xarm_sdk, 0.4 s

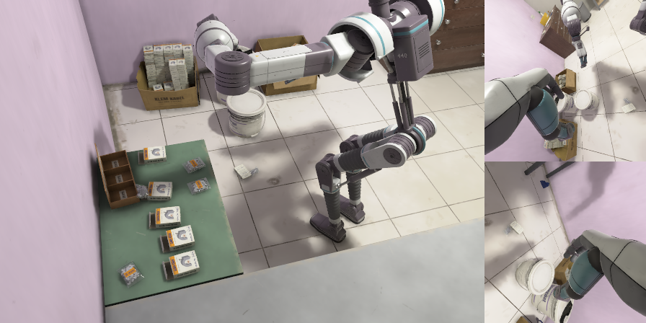R 568 -129 652, 54 -30 -78, 32 94 -14, 78, tips 21 9 153, 30 107 155, 6 107 155. L 653 323 947, 35 -1 -94, 4 100 0, 44, tips 19 -14 150, 21 -102 151, 8 -54 93. Base. Camera -554 1412 2036, 47 -48 -74, -69 -72 3
right.set_servo_cartesian([567.9, -129.4, 651.7, -169.9, 37.4, 167.2])
right.set_gripper_position(558)
right.move_thumb(21.5, 8.7, 153.2)
right.move_index(29.6, 107.1, 154.8)
right.move_middle(5.7, 107.3, 154.6)
left.set_servo_cartesian([652.8, 322.6, 946.6, 180.0, 20.3, 177.6])
left.set_gripper_position(315)
left.move_thumb(19.2, -13.8, 150.0)
left.move_index(20.9, -102.5, 151.4)
left.move_middle(8.4, -54.2, 93.0)
base.move(0.0, 0.0, 0.0)

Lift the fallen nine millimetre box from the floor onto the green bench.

right.set_servo_cartesian([554.3, -92.8, 636.7, -174.4, 40.1, 169.5])
right.set_gripper_position(560)
right.move_thumb(21.6, 9.0, 153.1)
right.move_index(29.6, 107.2, 154.8)
right.move_middle(5.8, 107.5, 154.6)
left.set_servo_cartesian([652.8, 322.5, 946.7, 180.0, 20.3, 177.6])
left.set_gripper_position(314)
left.move_thumb(19.3, -14.4, 150.0)
left.move_index(21.0, -102.8, 151.4)
left.move_middle(8.4, -54.2, 93.1)
base.move(0.0, 0.1, 0.0)
